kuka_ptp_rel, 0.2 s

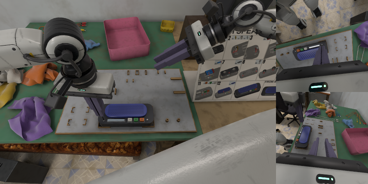R joints 72 83 -76 115 -57 48 -52, 454 -221 186, 31 71 -63, 93 -38 3, 26. L joints 94 18 -94 107 -88 86 -117, 376 19 115, 0 0 -100, 44 90 0, 2. Torso joints 372. Base. Head -21 54. Camera 138 -26 511, 55 -21 -81, -35 -94 0

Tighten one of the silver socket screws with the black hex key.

L: PTP_REL {A1 0.03, A2 0.23, A3 -0.03, A4 0.14, A5 -0.02, A6 -0.08, A7 11.67}
L: GRIP(0.0)
